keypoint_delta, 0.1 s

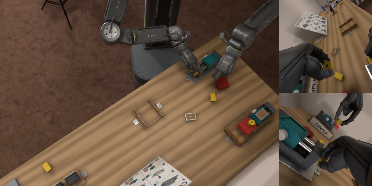R 262 1092 591, 20 94 -28, 55 -34 -76, 11, tips 12 27 105, 20 50 105, 5 51 105, -9 35 47, -18 35 43. L 351 996 511, -3 99 -11, 56 11 82, 17, tips 13 -25 105, 20 -55 105, 5 -54 105, -8 -36 47, -18 -35 43. Base. Camera 1955, 0 92 39, 100 0 0

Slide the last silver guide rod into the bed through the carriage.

R500500500506496493495503509t501510497i499495498m500496498r500500500l500500500 L500500500491498487508502512t501487496i499508498m500506498r500501501l500500500 B500500500
